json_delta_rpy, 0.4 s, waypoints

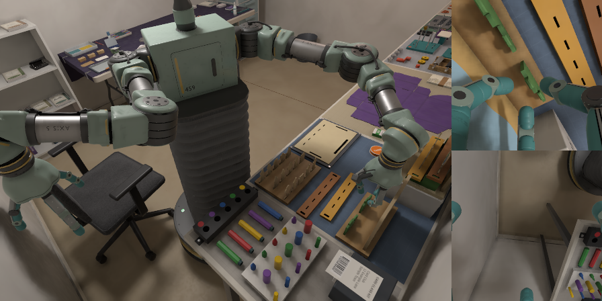R 429 -455 309, 0 0 -100, 0 100 0, 142, tips 0 -82 147, 71 41 147, -71 41 147. L 597 342 101, -5 -2 -100, -91 -40 6, 33, tips 0 25 147, 21 -13 146, -21 -12 146. Base. Camera 899 -198 781, -69 22 -68, 38 92 -9

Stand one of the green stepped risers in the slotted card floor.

{"right": {"position": {"x": -0.1, "y": -0.2, "z": -0.1}, "rotation": {"roll": 0.0, "pitch": -0.1, "yaw": 0.0}}, "left": {"position": {"x": 1.9, "y": 3.5, "z": -14.6}, "rotation": {"roll": 0.3, "pitch": -0.4, "yaw": -1.4}, "grip": 0.24, "thumb": {"thumb_x": 0.0, "thumb_y": -0.1, "thumb_z": 0.0}, "index": {"index_x": 0.8, "index_y": -0.2, "index_z": 0.2}, "middle": {"middle_x": -0.3, "middle_y": -0.3, "middle_z": 0.1}}, "base": {"forward": -0.1, "left": 0.0, "turn_left": 0.0}}
